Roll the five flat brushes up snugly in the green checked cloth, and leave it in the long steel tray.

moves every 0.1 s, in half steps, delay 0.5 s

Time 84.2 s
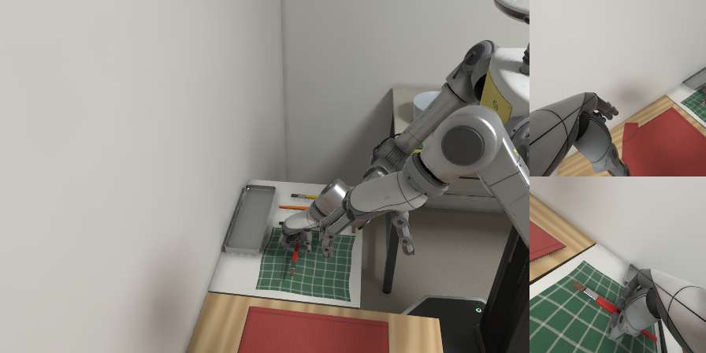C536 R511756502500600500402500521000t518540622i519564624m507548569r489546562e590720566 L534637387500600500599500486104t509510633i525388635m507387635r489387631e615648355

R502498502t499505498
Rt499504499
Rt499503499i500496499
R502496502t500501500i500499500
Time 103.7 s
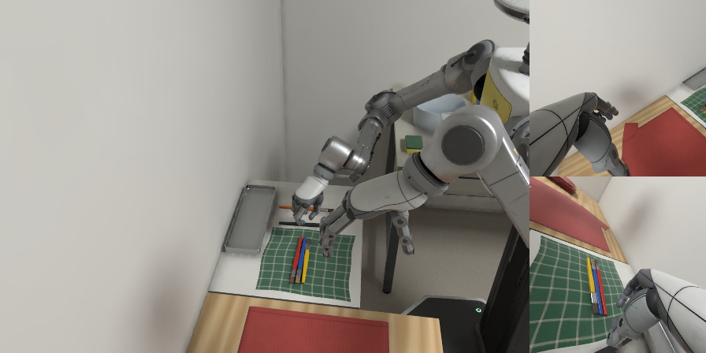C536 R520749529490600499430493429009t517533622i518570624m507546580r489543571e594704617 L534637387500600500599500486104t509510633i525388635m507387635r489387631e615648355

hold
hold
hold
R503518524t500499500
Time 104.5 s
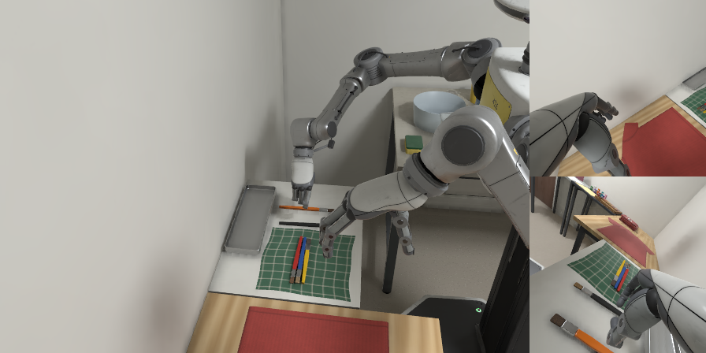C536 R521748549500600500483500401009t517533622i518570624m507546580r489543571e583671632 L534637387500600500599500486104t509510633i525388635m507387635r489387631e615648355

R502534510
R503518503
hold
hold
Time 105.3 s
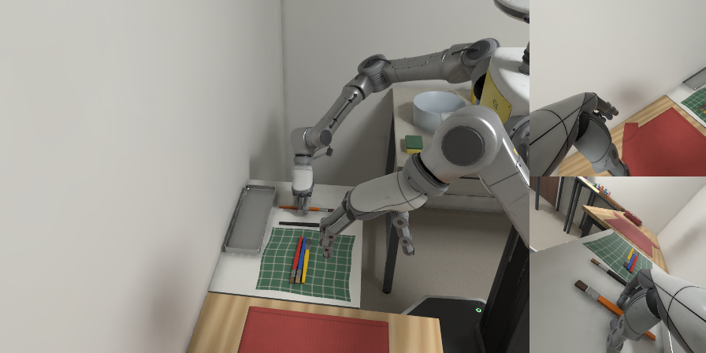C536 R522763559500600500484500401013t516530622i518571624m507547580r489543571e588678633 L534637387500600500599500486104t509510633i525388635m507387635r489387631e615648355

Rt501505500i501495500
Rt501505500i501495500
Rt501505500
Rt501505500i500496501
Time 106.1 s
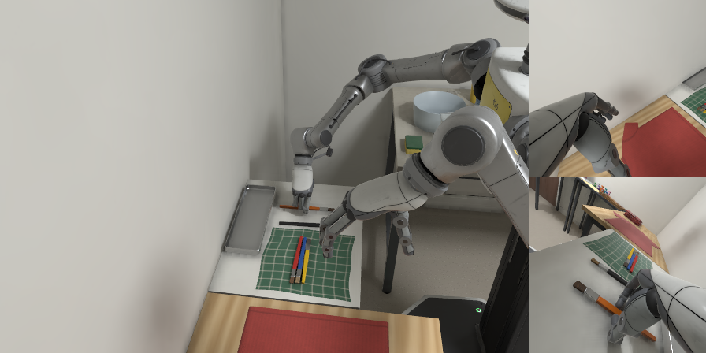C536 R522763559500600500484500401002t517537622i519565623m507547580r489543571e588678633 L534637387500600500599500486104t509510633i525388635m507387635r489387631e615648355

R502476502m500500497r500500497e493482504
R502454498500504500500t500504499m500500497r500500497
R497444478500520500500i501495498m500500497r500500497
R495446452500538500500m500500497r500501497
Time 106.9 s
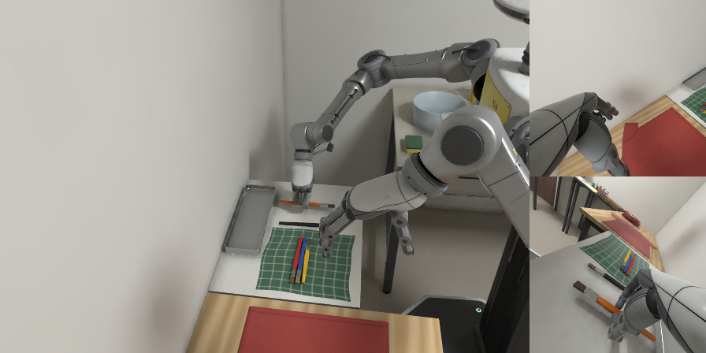C536 R522757559500600500480500402000t518539622i519564623m507547574r489543566e588674634 L534637387500600500599500486104t509510633i525388635m507387635r489387631e615648355

R485500399499584504500
R487500398500582502500
R487500398502582502500
R487500400503580503500e477550337
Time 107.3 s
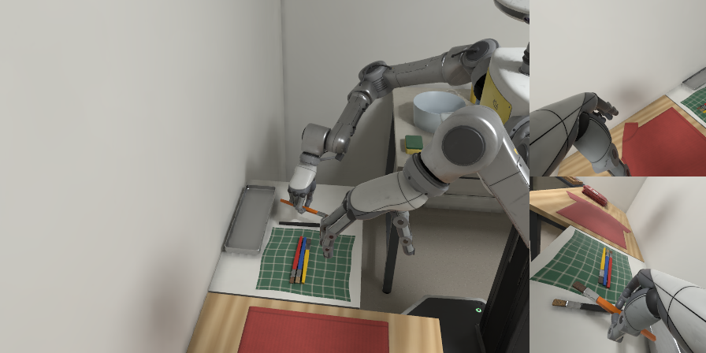C536 R519751542502600501440502420000t518539622i519564623m507547571r489545563e588683631 L534637387500600500599500486104t509510633i525388635m507387635r489387631e615648355

R490500412503570503500t500504499e473518356
R494498430502556502500e477502380
R497498460502534502500
hold
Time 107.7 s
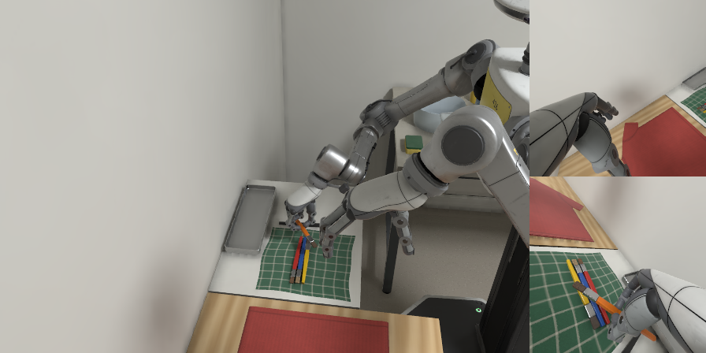C536 R515751519502600499404502471000t518539622i519564623m507548570r489545562e588707606 L534637387500600500599500486104t509510633i525388635m507387635r489387631e615648355

hold
hold
R504518499
R504536499500500502500
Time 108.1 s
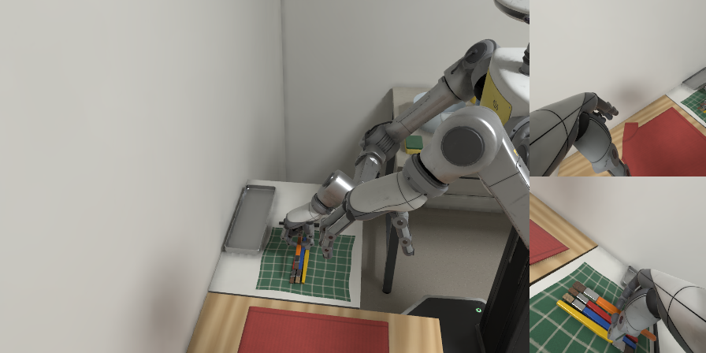C536 R513751502501600499402501518000t518539622i519564623m507548570r489545562e583713576 L534637387500600500599500486104t509510633i525388635m507387635r489387631e614648355

R502540500
R502534502
R502520502t500504499
hold
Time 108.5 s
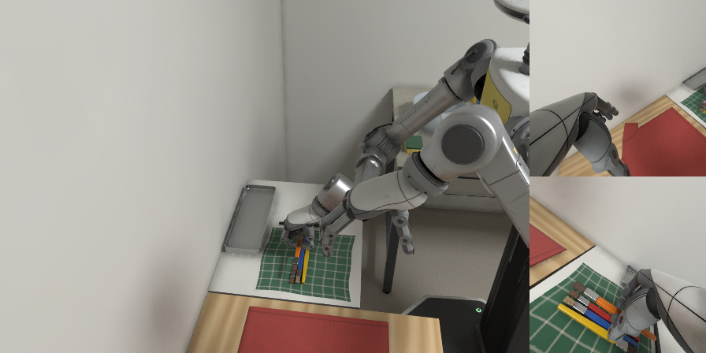C536 R513751502501600500402501520000t518539622i519564623m507548570r489545562e582713573 L534637387500600500599500486104t509510633i525388635m507387635r489387631e615648355

Rt500504499
Rt500504499
Rt500503499i501497499
R503496503t500501500i500499500
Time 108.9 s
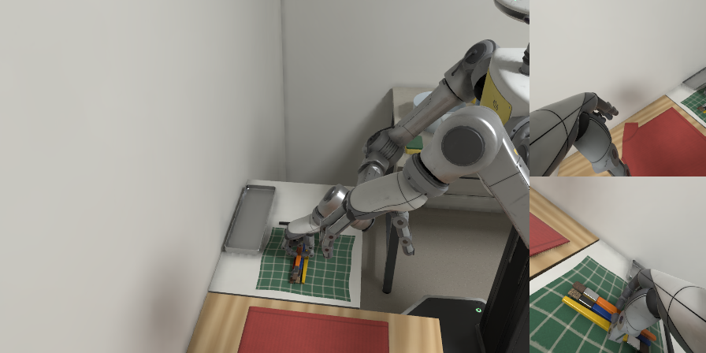C536 R513760501500600500402500520000t518539622i519564623m507548570r489545562e585715572 L534637387500600500599500486104t509510633i525388635m507387635r489387631e615648355

Rt500499500i500501500
R502496502
R502494500t500499500
Rt500499500i500501500
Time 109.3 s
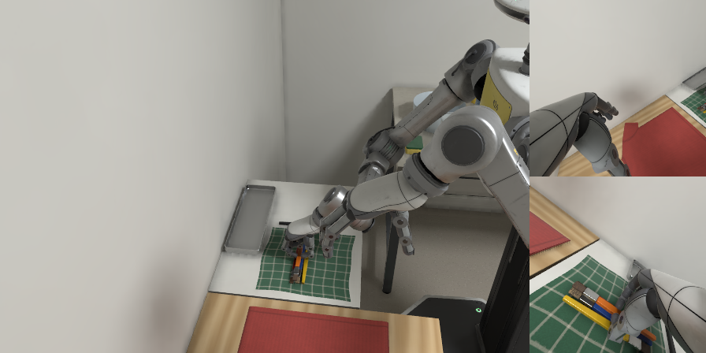C536 R513760501500600500402500520001t518539622i519563623m507548570r489545562e585715572 L534637387500600500599500486104t509510633i525388635m507387635r489387631e615648355

R502492502t499497500i499503500
R503472503i499504500
R504452507500496500500t499497500i499502500m500499504r500499504e484484512
R510448518500476500500i500501500m500500506r500499506
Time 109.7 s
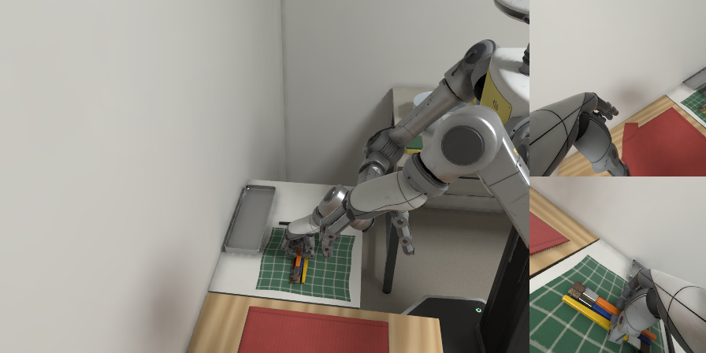C536 R513760501500600500402500520003t518538622i519565623m507548570r489545562e585716572 L534637387500600500599500486104t509510633i525388635m507387635r489387631e615648355

R517458529500454500500t500498500m500500507r500499506
R521474538500436500500m500500506r500499505
R524488544500424498500r500499504e499462613
R527496545500418498500e498448615
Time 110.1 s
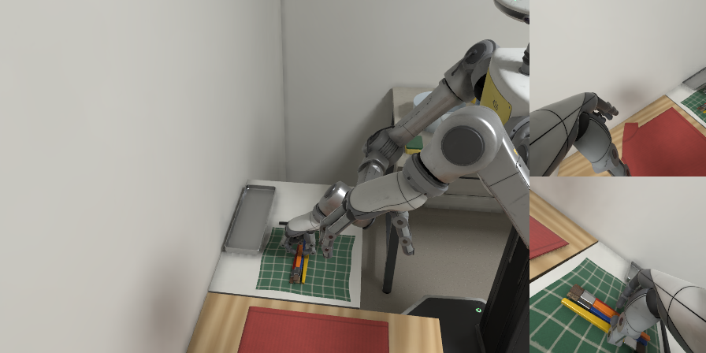C536 R513756501500600500402500520007t517535622i518568623m507548570r489545562e585715572 L534637387500600500599500486104t509510633i525388635m507387635r489387631e615648355

R527498547500418498500e498438607
R528498549498418498500m500500501e494428598
R525498548498418498500e487412585
R526498549497420497500
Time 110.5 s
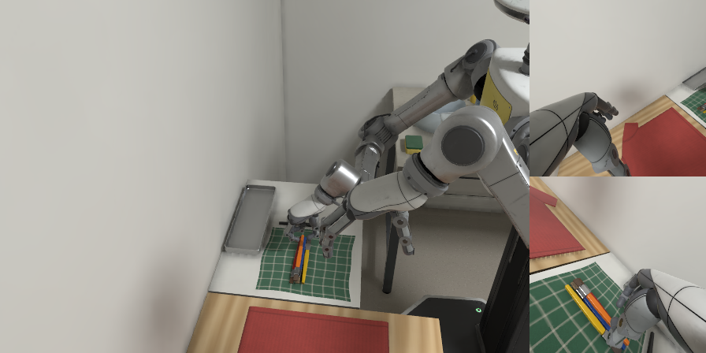C536 R517748508499600501402499482009t517533622i518569623m507547579r489543569e583711587 L534637387500600500599500486104t509510633i525388635m507387635r489387631e615648355

R525498548497422497500
R522498542498432498500
R518496533500448498500
R510496518499470496500
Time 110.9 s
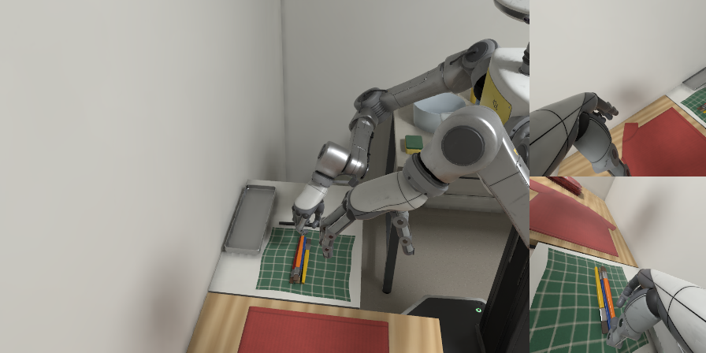C536 R522748518499600501431500428009t517533622i518569623m507547580r489543571e583698611 L534637387500600500599500486104t509510633i525388635m507387635r489387631e615648355

R504498507
hold
hold
R505518521t500498500i500502500
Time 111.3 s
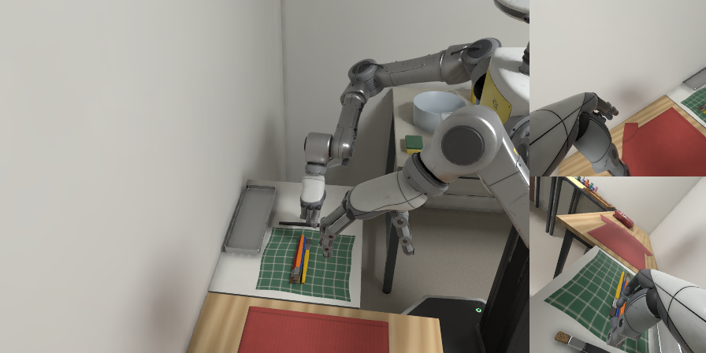C536 R527748527498600500478500402009t517533622i518569623m507547580r489543571e578677622 L534637387500600500599500486104t509510633i525388635m507387635r489387631e615648355

R508536543t499497500i499503500
R510548551
R509552547500498500500
R509548529
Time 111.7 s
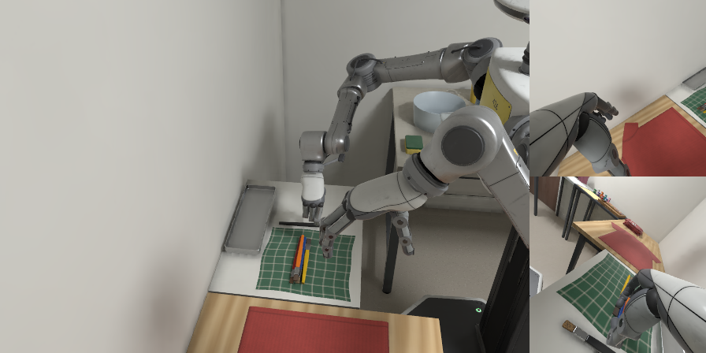C536 R528748528500600500487500401009t517533622i518569623m507547580r489543571e576672623 L534637387500600500599500486104t509510633i525388635m507387635r489387631e615648355

R505536511
R502518502
hold
hold
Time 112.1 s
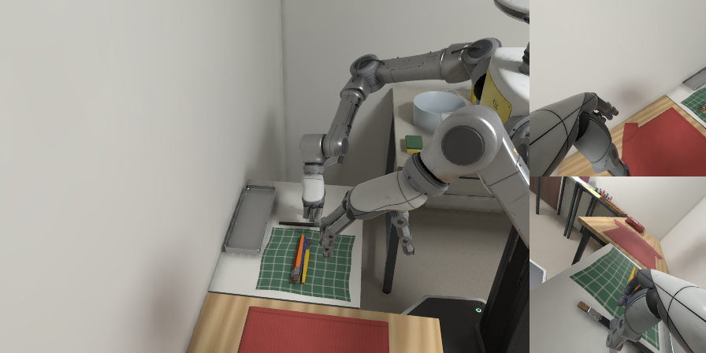C536 R529756537500600500487500401013t516530622i518572624m507547580r489543571e580675626 L534637387500600500599500486104t509510633i525388635m507387635r489387631e615648355

hold
Rt500504500i500497501
R502500502t501505500i501496501
Rt501505500i501495500
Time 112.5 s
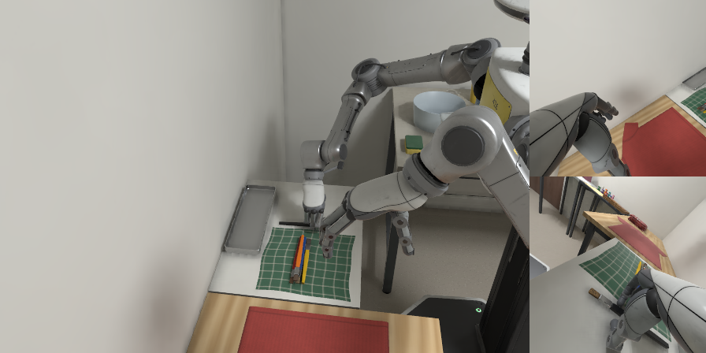C536 R530763539500600500488500401013t516530622i518571623m507547580r489543571e582678626 L534637387500600500599500486104t509510633i525388635m507387635r489387631e615648355

Rt501505500i501495500
Rt501505500i500495500
Rt501505500i500496500
Rt501505500i500496501
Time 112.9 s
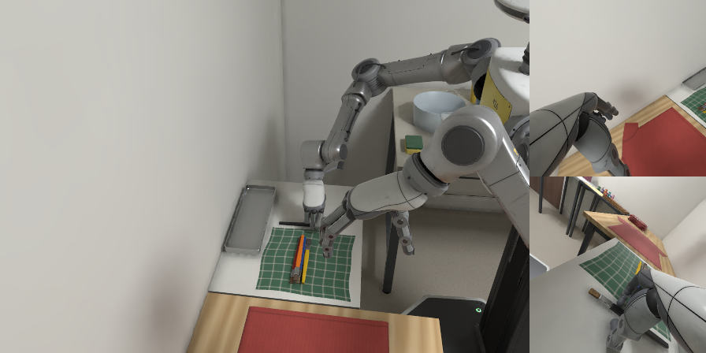C536 R530763539500600500488500401011t517532622i518570624m507547580r489543571e582678626 L534637387500600500599500486104t509510633i525388635m507387635r489387631e615648355

Rt500502499i500499499
Rt500504498i500496498m500500497r500501498
Rt500504498i501496498r500500497
Rt500505498i501495498m500500496r500500497
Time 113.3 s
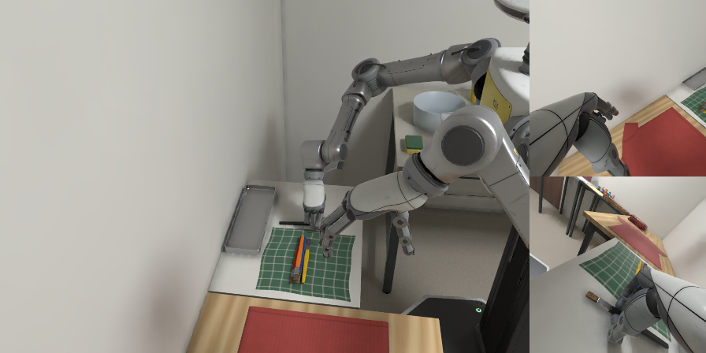C536 R530763539500600500488500401002t518538623i519564623m507547580r489543571e582678626 L534637387500600500599500486104t509510633i525388635m507387635r489387631e615648355

Rt500505499i501496499m500500497r500500497
Rt500505499m500500497r500500497
Rt500504499m500500497r500500497
R502500502
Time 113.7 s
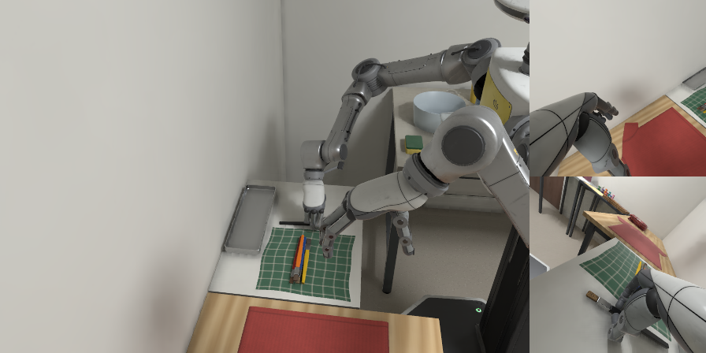C536 R530763539500600500488500401000t518539622i519564623m507547579r489544570e582678626 L534637387500600500599500486104t509510633i525388635m507387635r489387631e615648355

R502488502t500504498m500500497r500501497
R502464502
R498446490498512502500
R493442471497530503500t500504499i500495498m500501498r500502499
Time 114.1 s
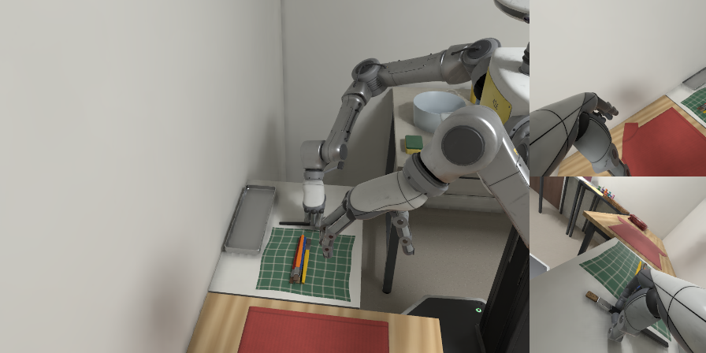C536 R530763539500600500488500401000t518540622i519564623m507547574r489544566e582678626 L534637387500600500599500486104t509510633i525388635m507387635r489387631e615648355

R489456451495550505500
R483476434494568510500
R481490424494578512500
R478494421492584512500
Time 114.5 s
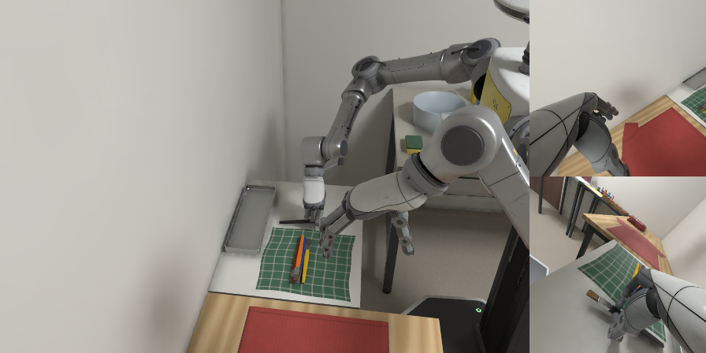C536 R529758539500600500486500401000t518540622i519564623m507547571r489544563e582677627 L534637387500600500599500486104t509510633i525388635m507387635r489387631e615648355

R478496421493586514500
R480496421493584514500
R479496419493584514500
R479498419495584513500e508560328
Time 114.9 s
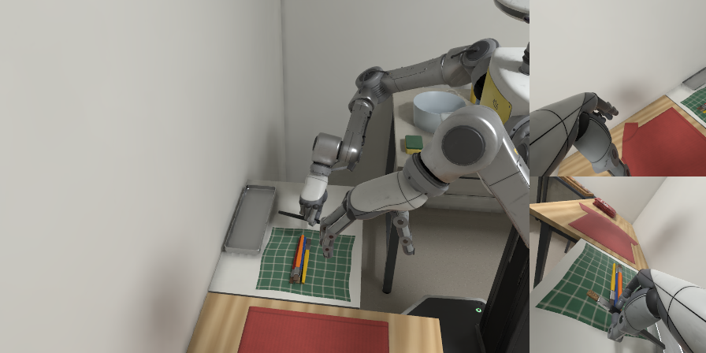C536 R526750527496600498447496415000t518539622i519563623m507548570r489546562e586686625 L534637387500600500599500486104t509510633i525388635m507387635r489387631e615648355

R483498426496576511500e500532338
R486498438498564509500e498512359
R492498457499544506500
R499496480
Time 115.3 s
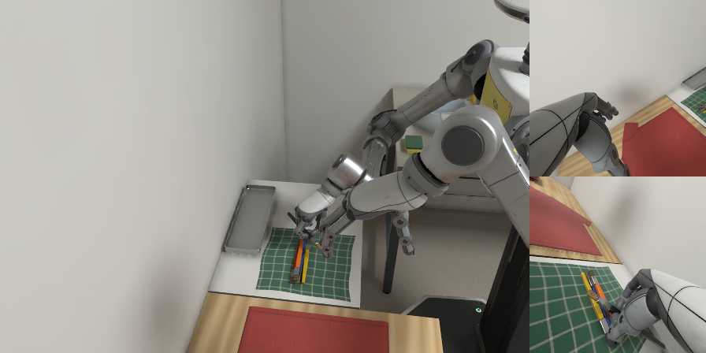C536 R520749509487599498408487464000t518539622i519563623m507548569r489546562e593714601 L534637387500600500599500486104t509510633i525388635m507387635r489387631e615648355

R503498497500504502500
R502500502500500502500
R502500502
R502510500
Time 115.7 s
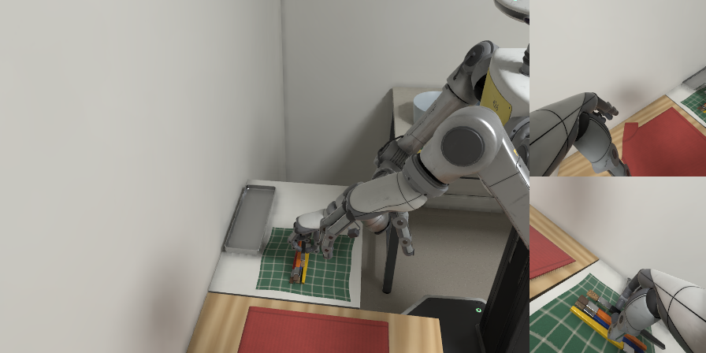C536 R515749495481598503403481516000t518539622i519563623m507548569r489546562e594723567 L534637387500600500599500486104t509510633i525388635m507387635r489387631e614648355

R502528500
R502540502
R503540503500500502500
R503528503
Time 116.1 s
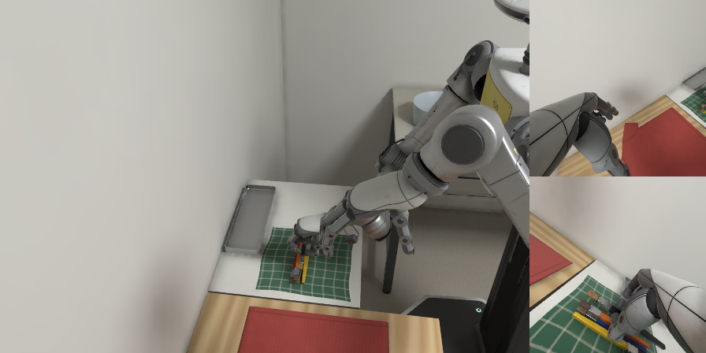C536 R515749493480598504404479520000t518539622i519563623m507548569r489546562e594722561 L534637387500600500599500486104t509510633i525388635m507387635r489387631e614648355

R502512502
hold
hold
hold
